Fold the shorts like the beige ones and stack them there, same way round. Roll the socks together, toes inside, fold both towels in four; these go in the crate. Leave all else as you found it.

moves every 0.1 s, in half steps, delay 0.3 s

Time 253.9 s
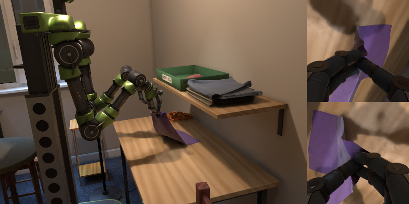C516 R497608592523597507439520423000t500493646i512504647m488504647e412613549 L483608642524597507584476548000t500508645i512496647m488494647e392613651

R499446502e502448501 L497446501e500448500
R499444502e502448501 L498444499e500448500
R497446501e500446500 L498448499e500446500
R498446499e500446500 L498446499e500446500
R498454499e495448497 L497454501e494446503
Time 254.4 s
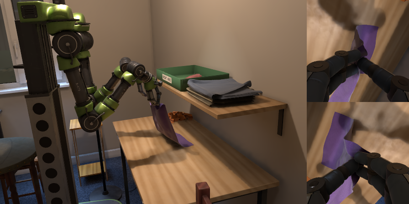C516 R498596592523597507439520423000t500493646i512504647m488504647e413602549 L483595642524597507584476548000t500508645i512496647m488494647e393603651

R498466499e490456497 L497466501e491454504
hold
hold
hold
L498496499
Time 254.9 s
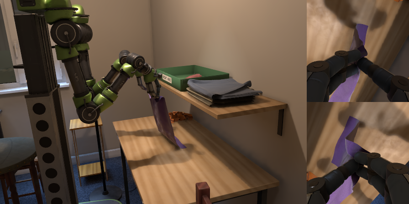C516 R498586592523597507439520423000t500493646i512504647m488504647e412590549 L483586642524597507584476548000t500508645i512496647m488494647e392591651

hold
hold
hold
hold
hold
hold
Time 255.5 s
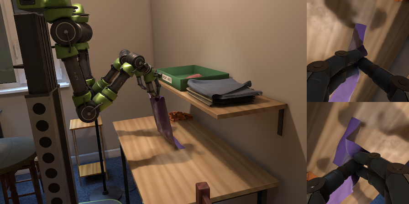C516 R498586592523597507439520423000t500493646i512504647m488504647e412589548 L483585642524597507584476548000t500508645i512496647m488494647e391590651

R503490488500498500500 L508492491
R506484474498496499500 L519486479
R511478460499494497500 L529480466
R514478452499494497500 L533478459
R514482444 L533482452
R514486441498496499500 L530488448
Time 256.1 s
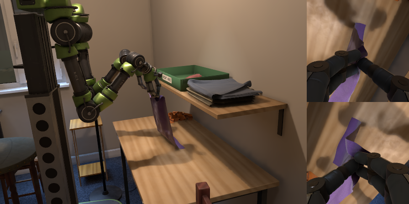C516 R498585590523597507440520422000t500493646i512504647m488504647e413589548 L484584641524597507584476549000t500508645i512496647m488494647e394590650

R510492439 L528494444
R506496441 L525496445
R502498445 L522498450
R499498453 L516498456
R499498469 L510498471
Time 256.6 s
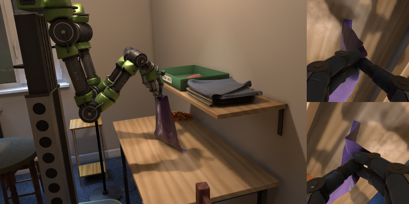C516 R502581579524597507443520420000t500493646i512504647m488504647e415589547 L492582631524597507584476548000t500508645i512496647m488494647e404588645

hold
hold
hold
hold
hold
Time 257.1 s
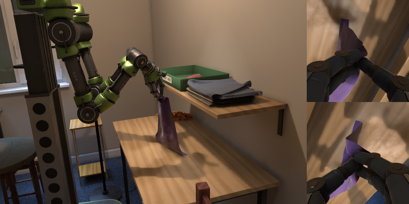C516 R502581570524597507443520420000t500493646i512504647m488504647e415589545 L496581623524597507584476548000t500508645i512496647m488494647e408587641

L496498502
L498498503
R496498502
hold
hold
hold
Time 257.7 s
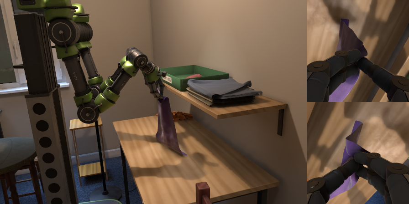C516 R502581570524597507443520420000t500493646i512504647m488504647e415589545 L496581623524597507584476548000t500508645i512496647m488494647e408587641

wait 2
R498492499 L496490500
R497484498501500498500 L494482499499500497500
R497478498502500497500 L490476497500500496500
R495476497 L488478497
R493480496500500496500 L484482495502500497500
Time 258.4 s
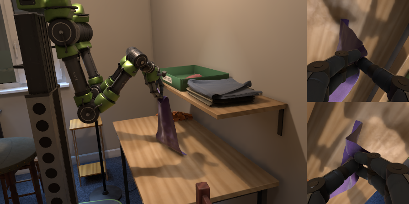C516 R502581570524597507443520420000t500493646i512504647m488504647e415589545 L495581623524597507584476548000t500508645i512496647m488494647e409587641

R491482495500500496500 L482484494500500496500
R490488497500500496500 L481488493500500496500
R489494496 L478494494
R484502495 L475502492
R481512493499500502500 L468512491501500503500
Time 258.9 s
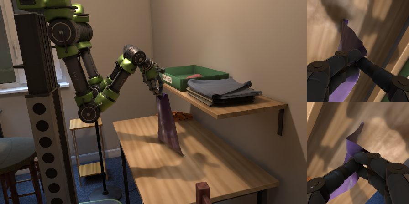C516 R501577569527596508444522420000t500493646i512504647m488504647e416589545 L493577622527596507583473548000t500508645i512496647m488494647e408586640

R475522492500500504500 L462522490500500504500
R469530489499500506500 L458530489499500506500
R467534490499500506500 L458534489499500506500
R468536491499500506500 L458538489499500506500
R470540492499500506500 L460540489498500508500
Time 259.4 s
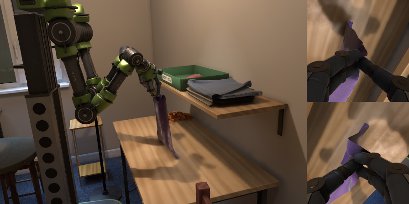C516 R498579567526596508444522420000t500493646i512504647m488504647e413589545 L487579620526596507584474548000t500508645i512496647m488494647e405587641

R472542493498500508500 L461542491498500508500
R474544494498500508500 L464544491498500508500
R474546494498500508500 L466546492498500508500
R474546494496500507500 L467546493498500508500
R472548493496500507500 L467546493498500508500
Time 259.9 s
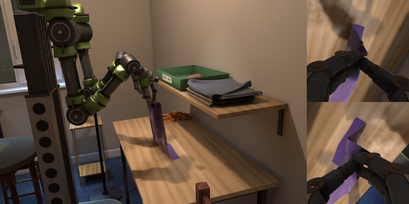C516 R492587565521597506443518420000t500493646i512504647m488504647e403590544 L479587617521598506585479549000t500508645i512496647m488494647e397589645

R471546495498500508500 L467546493496500507500
R474546494499500506500 L467546493496500507500
R474544494499500506500 L469546494498500508500
R474542494499500506500 L469544494499500506500
R474540494499500506500 L472542493499500506500
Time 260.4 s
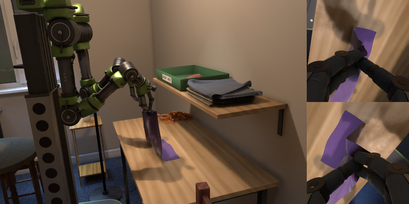C516 R486598564516599504442513420000t500493646i512504647m488504647e394590543 L472598615516599504586484549000t500508645i512496647m488494647e391590649

R474540494497500505500 L472540493499500506500
R474540494497500505500 L474538494497500505500
R475538495497500505500 L475536495497500505500
R478534494499500506500 L475534495497500505500
R478532494 L477532496499500506500
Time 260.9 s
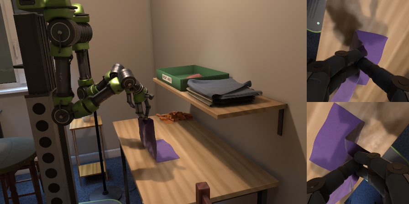C516 R481607562511599503441509420000t500493646i512504647m488503647e386589543 L466607614511599503586489549000t500508645i512496647m488494647e385590653

R478530494500500504500 L480530495
R480528495498500503500 L481528496500500504500
R481526496498500503500 L481528496498500503500
R483524497498500503500 L483524497498500503500
R488516497 L489516498
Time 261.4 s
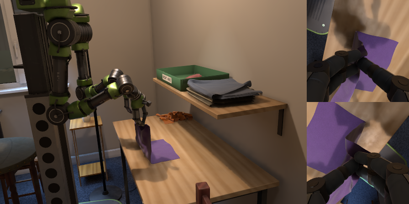C516 R476615561507600502441506420000t500493646i512504647m488503647e381588543 L461614612507600502587493549000t500508645i512496647m488494647e382590656

hold
hold
R497500501
hold
hold
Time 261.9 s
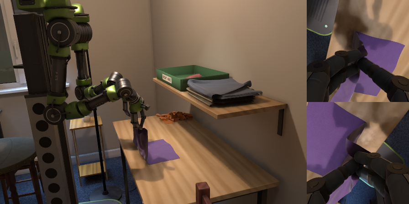C516 R474619560505600501441504420000t500493646i512504647m488503647e377587543 L459618612505600501587495549000t500508645i512496647m488494647e380590658

hold
hold
hold
R511502502 L509502501
R521504503 L520506502
R532508505501500503500 L529510505499500502500
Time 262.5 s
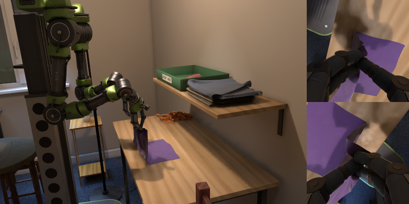C516 R474619560505600501441504419000t500493646i512504647m488503647e377587543 L459618612505600501587495549000t500508645i512496647m488494647e380590658

R535510507 L535512507
R538514506 L538514506
R540516507 L538516506
R540518507499500502500 L540518507501500503500
R542520508 L539520509
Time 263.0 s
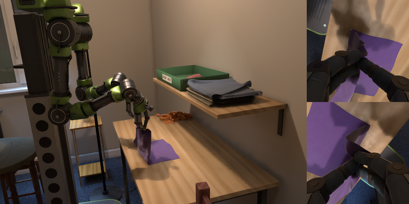C516 R479620561504600502441504419000t500493646i512504647m488503647e382588543 L464620613504600500587496549000t500508645i512496647m488494647e382590656

R542522508 L541524510
R543526509499500502500 L542526508
R543530509 L542532508499500502500
R543532509499500502500 L542534508
R542536511 L541538510499500502500
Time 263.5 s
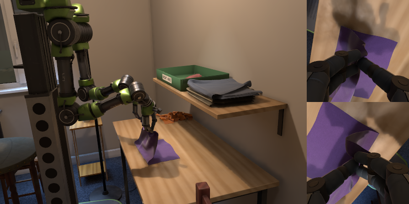C516 R488625563503600501441502419000t500493646i512504647m488503647e392590543 L473625614502600501587497549000t500508645i512496647m488494647e387590652

R542538511499500502500 L541540510499500502500
R539542509 L539542509
R537544508499500502500 L537544508499500502500
R535544507499500502500 L534544508499500502500
R533546507 L533544507499500502500
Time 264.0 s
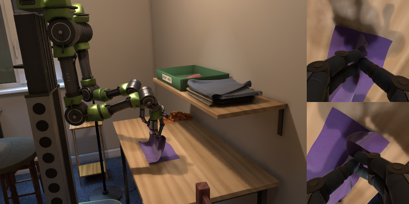C516 R498633565501600500441501419000t500493646i512504647m488503647e401590544 L483633616500600500587499549000t500508645i512496647m488494647e392590649

R530546508499500502500 L530546508499500502500
R527546509499500502500 L528546507499500502500
R524546507499500502500 L522546506499500502500
R520546505501500503500 L520544505499500502500
R518544506500500504500 L516544505498500503500
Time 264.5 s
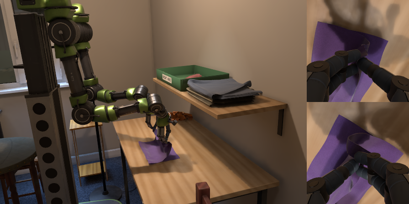C516 R506643566499600500441499419000t500493646i512504647m488503647e409590544 L490643618498600500587502549000t500508645i512496647m488494647e398589647

R513542505 L513542505498500503500
R511540504498500503500 L511540504497500505500
R510538503498500503500 L509538505
R508534502497500505500 L505536503500500504500
R505530503 L503530502500500504500
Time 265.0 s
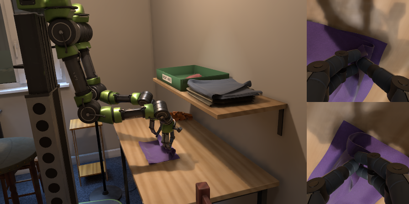C516 R510653568496600499441497419000t500493646i512504647m488503647e416589545 L495653619496600498587504549000t500508645i512496647m488494647e402588646

R501520503 L502520501
hold
hold
hold
R496488500 L497488501
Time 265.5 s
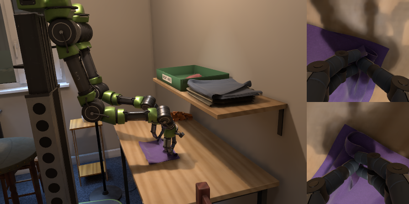C516 R512660568493600498441494419000t500493646i512504647m488503647e420588546 L496660619492600498587508549000t500508645i512496647m488494647e406587644

R494476499501500498500 L496476500499500497500
R492466498 L492466498500500496500
R490462497502500497500 L489462498
R488458497502500497500 L488460497502500497500
R486456496500500496500 L488456497502500497500
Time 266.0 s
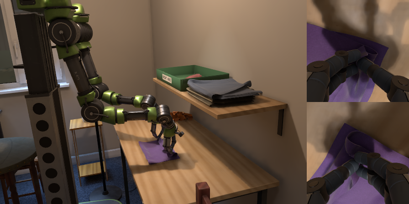C516 R511658568494600498441495419000t500493646i512504647m488503647e419588546 L496658619493600498587507549000t500508645i512496647m488494647e406588645

R486454496500500496500 L483454497502500497500
R481454496500500496500 L481454496500500496500
R477452496502500497500 L479452497500500496500
R475450495 L477452496
R472450493501500498500 L473450496502500497500
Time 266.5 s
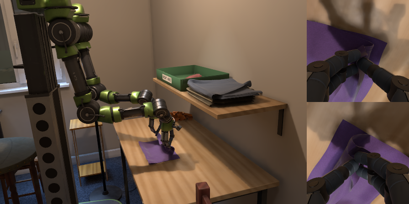C516 R509649567497600499441497419000t500493646i512504647m488503647e415589545 L493649618496600499587504549000t500508645i512496647m488494647e402588646

R469450494499500497500 L469450494
R466450492500500496500 L466450492502500497500
R463450492 L464450491
R461450491 L462450490
R459450490501500498500 L461450491499500497500
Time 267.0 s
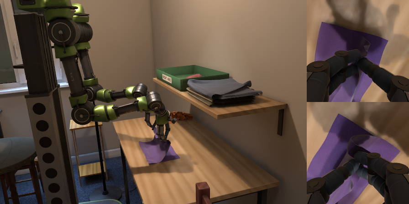C516 R503638566499600500441499419000t500493646i512504647m488503647e409590544 L488638617499600500587501549000t500508645i512496647m488494647e397589647

R459450488 L459452490
R456450488502500497500 L458452489502500497500
R456456488 L456454488
R453462489 L455460490501500498500
R451472488499500497500 L453470489499500497500
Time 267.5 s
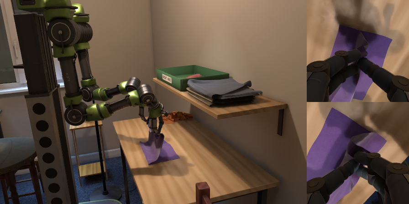C516 R495628563501600500441501419000t500493646i512504647m488503647e401590544 L480628615501600500587499549000t500508645i512496647m488494647e392590649

R450478487 L451480488
R445486487 L447486488
R444490486 L444488486
R444494486 L444492486
R450494487 L450494487
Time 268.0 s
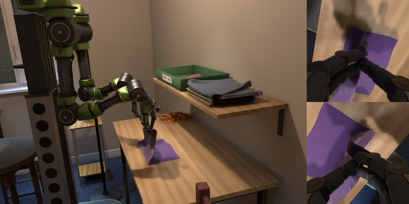C516 R486621561504600501441503420000t500493646i512504647m488503647e391590543 L471621612503600500587497549000t500508645i512496647m488494647e387590652

R460496489 L461498491
R470502492 L472502493
R480512495 L481514496
R488524497 L488522497
R494520499 L492520498
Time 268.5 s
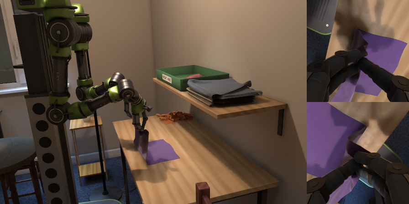C516 R475620558504600501441503419000t500493646i512504647m488503647e380588544 L460620610503600500587497549000t500508645i512496647m488494647e383590656

R496512500
L498504499
hold
hold
hold
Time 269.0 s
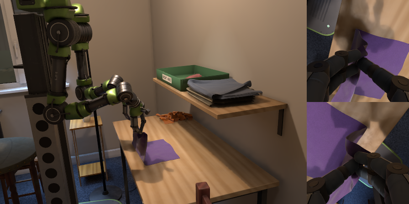C516 R473623557503600501441503419000t500493646i512504647m488503647e377587544 L459623609503600500587497549000t500508645i512496647m488494647e381590657

hold
hold
L497498501
hold
hold
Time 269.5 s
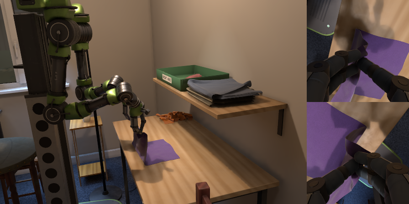C516 R473623557503600501441503419000t500493646i512504647m488503647e377587544 L459623609503600500587497549000t500508645i512496647m488494647e381590657

hold
hold
hold
R508506502501500503500 L508506502501500503500
R518512506500500504500 L516514505500500504500
R525520508499500506500 L524522507499500506500
